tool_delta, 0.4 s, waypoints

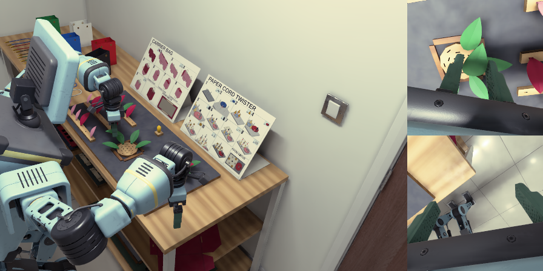R -19 854 739, 0 100 0, 25 0 -97, 110. L -296 946 1225, -1 100 2, -30 -2 95, 33. Base. Camera 1062, 5 61 79, 100 -9 0

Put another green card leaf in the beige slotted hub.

R500500500 L499435516501503411499
